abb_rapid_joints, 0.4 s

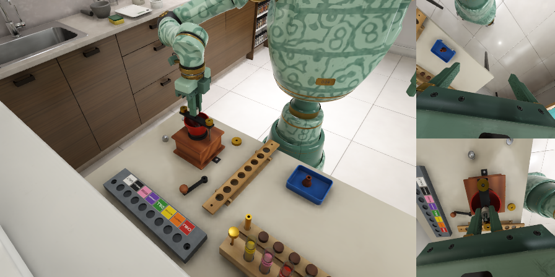R joints -5 64 8 127 114 -130 12, 312 -407 181, 1 -1 -100, -90 43 -1, 17. L joints 102 48 -90 126 135 -113 115, 362 181 308, 0 1 -100, 0 100 1, 110. Torso joints 409. Base. Camera 917 -271 654, -71 -12 -70, -13 99 -4
T_ROB_R: MoveAbsJ [-5.1,64.0,7.9,127.0,113.9,-129.9,12.5], vmax, fine, tool0;
T_ROB_R: g_MoveTo 16.6;
T_ROB_L: MoveAbsJ [102.0,48.2,-89.6,125.8,135.0,-112.9,114.8], vmax, fine, tool0;
T_ROB_L: g_MoveTo 110.0;
Set_torso [409.3];
Set_base [0.0,0.0,0.0];

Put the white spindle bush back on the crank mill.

T_ROB_R: MoveAbsJ [-6.9,63.1,9.5,127.1,113.2,-129.7,11.5], vmax, fine, tool0;
T_ROB_R: g_MoveTo 0.5;
T_ROB_L: MoveAbsJ [102.1,48.1,-89.6,125.8,135.1,-112.9,114.9], vmax, fine, tool0;
Set_base [0.1,0.0,0.0];
